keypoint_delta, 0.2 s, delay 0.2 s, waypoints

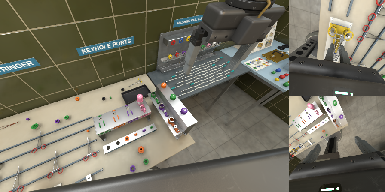R 164 174 228, 0 100 0, 99 0 14, 110. L -512 601 -100, 0 100 0, -45 0 89, 19. Base. Camera 696, 0 79 61, 100 0 0

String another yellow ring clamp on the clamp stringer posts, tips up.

R499500500501501500501501500 L500540500502500497497500505 B500500499
